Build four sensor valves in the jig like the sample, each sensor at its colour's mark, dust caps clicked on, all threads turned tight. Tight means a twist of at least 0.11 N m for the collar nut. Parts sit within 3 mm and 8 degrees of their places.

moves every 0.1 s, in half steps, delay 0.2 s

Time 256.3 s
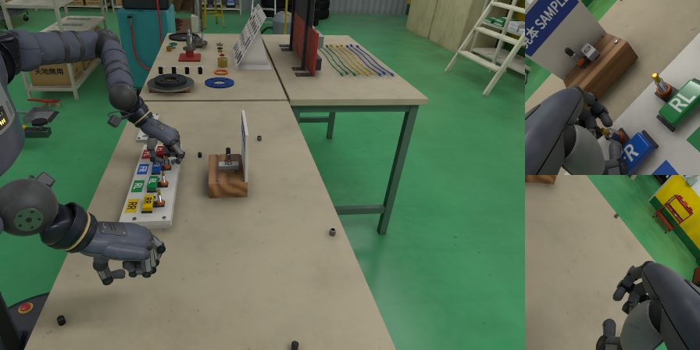C532 R451626369506600502587494549015t517526606i517568608m507544574r490540566l479539559e360576313 L435648498505600500400505505011t518471606i518434608m507457574r490460566l478461560e377585573

L497502501502448501500
L497502501502476501500
hold
hold
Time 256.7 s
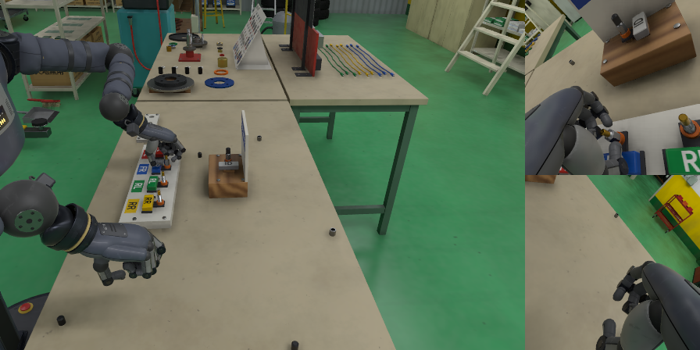C532 R451627369506600503587494549015t517526606i517568608m507544574r490540566l479539559e360576313 L435648498505600503414506450011t518471606i518434608m507457574r490460566l478461560e388591562

hold
Lt500495500i501505500
L500500500499502502500
Li500505500
L500500500500504500500i500505500
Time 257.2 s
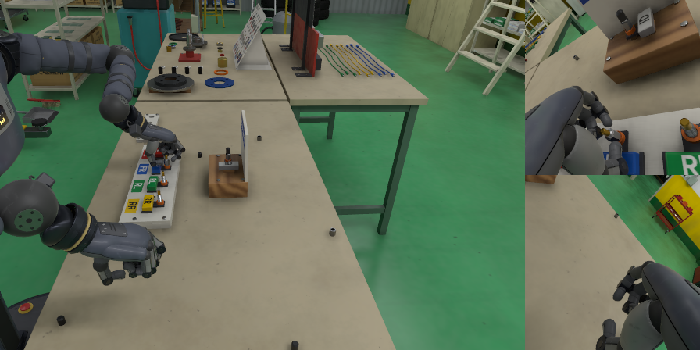C532 R451626369506600503587494549015t517526606i517568608m507544574r490540566l479539559e360576313 L435648498505600503415506448010t518471606i518435608m507457574r490460566l478461560e389592561

L500500500500522500500i500505500e488484516
L502500501500548500500t500502499i500501499
L502500501499576502500t500498498i501503498m500500498r500499499l501500498
L502502501499596502500t500493496i501506496m500500497r500500497e431460563
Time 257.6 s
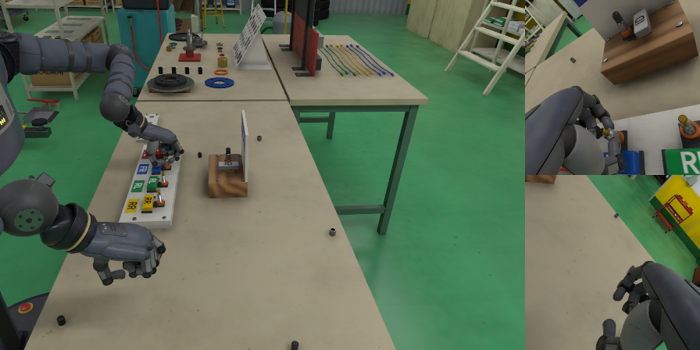C532 R451626369506600503587494549015t517526606i517568608m507544574r490540566l479539559e360576313 L435648498505600503409505458003t518467607i518441608m507457574r490460566l478461560e386589565

L502500501498604499500t500492496i501507496m500500497l501500497
L500500500498602499500t501491496i502509496m500500497r500500497e444452541
L503498499498586499500m500500497r500500497l501500497e473440521
L503498499497568501500m500500497r500500497
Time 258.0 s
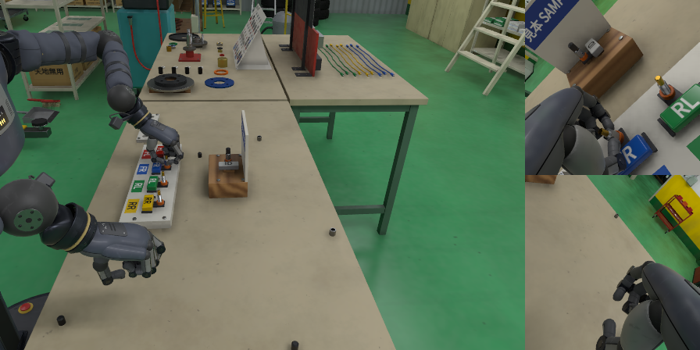C532 R450626369506600502587494549015t517526606i517568608m507544574r490540566l479539559e360577313 L435648498504600500401504516003t518467606i518441607m507457572r490460563l479461558e376583574

L501498498497558501500m500500497r500500497l500500498
L501500498497554501500m500500497r500499497l500500498
L503500499498550499500
L503498499500546500500m500500497r500499498l500499498e507504497
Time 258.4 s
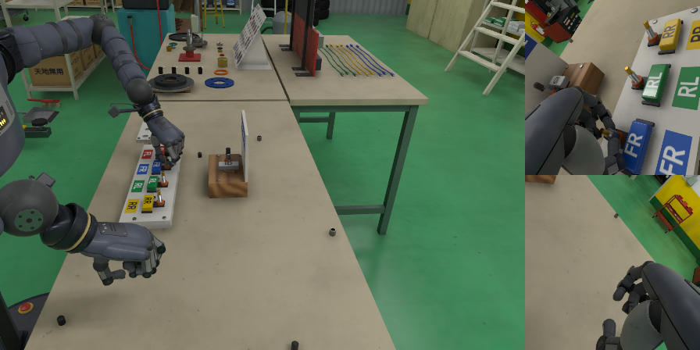C532 R451626369506600503587494549015t517526606i517568608m507544574r490540566l479539559e360577313 L435648497503600497424504565002t518467606i520442608m507457568r490460560l479461555e373571576

L501498498500546500500e497546505
L501500498498548499500e495562504
L499500497500558500500m500499498r499499499l500499499e505568496
L499500497499578502500
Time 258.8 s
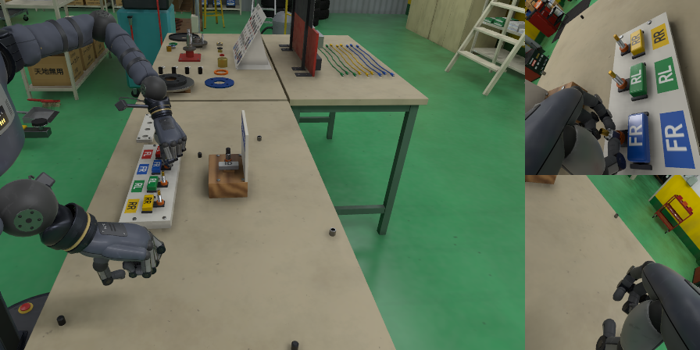C532 R451626369506600503587494549015t517526606i517568608m507544574r490540566l479539559e360576313 L436648497502600496455505589002t518467606i520442608m507457564r490459558l479460552e374575575

L499502497499596502500
L499500497499606502500r500499499l500499499
L498500496499608502500
L498500496499610502500e575508424
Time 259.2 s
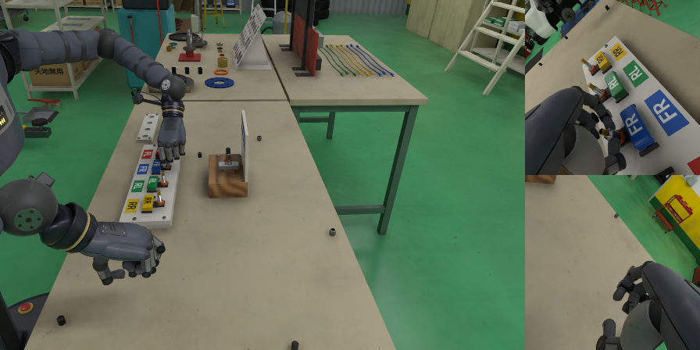C532 R451626369506600502587494549015t517526606i517568608m507544574r490540566l479539559e360576313 L436648497499600495513505599003t518467606i520442608m507456563r490458557l478459552e384585568

L497500498500602500500
L497500498502584501500e554488435
L497500498502558501500
L497500501502530501500
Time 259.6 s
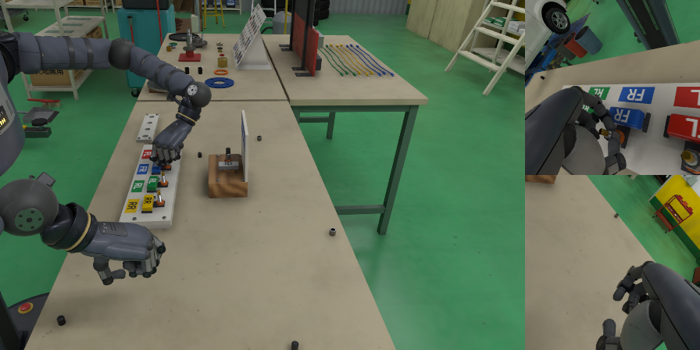C532 R451626369506600502587494549015t517526606i517568608m507544574r490540566l479539559e360576313 L435648496496600495577506564003t518467606i520442608m507456563r490458556l478458551e397585553

hold
L499500502
hold
L500500500503500499500m500499500r500499500
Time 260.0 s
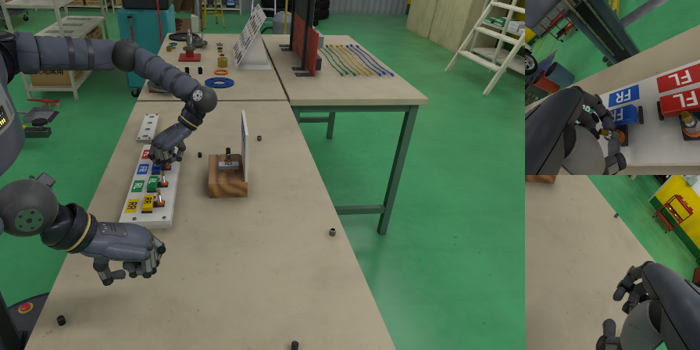C532 R451626369506600502587494549015t517526606i517568608m507544574r490540566l479539559e360576313 L435648496494600496588507548003t518467606i520442608m507456563r490458556l478458551e399585550

Lt501496498i500504498
Lt500501500i500500501m500501500r500501500
L499500502500484500500t500502500i500498500m500501500r500501500
L500498500500462500500t500504501i500497500e480496530
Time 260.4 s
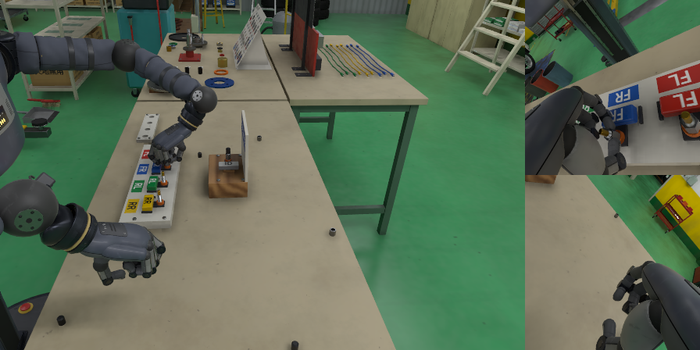C532 R451626369506600503587494549015t517526606i517568608m507544574r490540566l479539559e360576313 L435648496495600498588506548003t518467606i519442608m507455563r490457556l478458551e400585550

L499500502500434500500t500504500i500496499
L501500503500410500500t499504500i499494500m500500503r500501502l500501502e445500567
L500500504500398500500t500502500i499496500m500501506r500501504l500501503
L502498504500394500500m500502507l501503504e426490572
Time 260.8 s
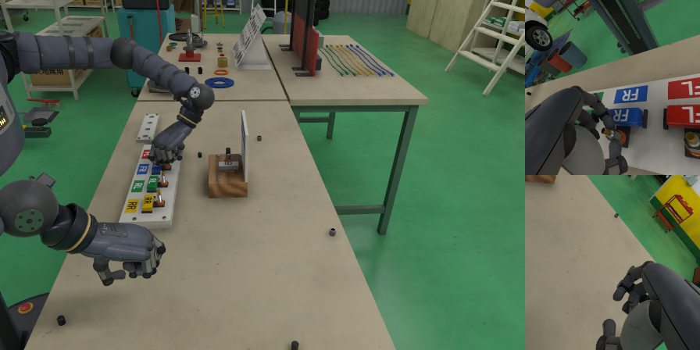C532 R451626369506600503587494549015t517526606i517568608m507544574r490540566l479539559e360576313 L435648496496600496566505575009t518471607i519438608m507456563r490458556l478458551e392585559

L501500503498396499500t500499500i499499500m500501507r500501506l501501505
L501500503499400497500m499499505e434462554
L499498502501410498500m499499504r500500504l500500503
L499498502501428498500r500500502e473448521
